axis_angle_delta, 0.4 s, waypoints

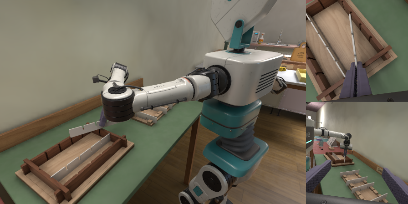R 325 -237 325, 23 97 -7, 97 -23 3, 128. L 383 513 107, 4 41 -91, 100 -8 0, 3. Base. Camera -266 721 538, 70 -56 -44, -61 -79 2

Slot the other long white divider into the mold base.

right position: 0.0 0.0 0.0
left position: -3.2 13.7 -0.6; rotation: 0.01 0.01 1.00 26.4; gripper: 0.0
base: 0.0 0.0 0.0
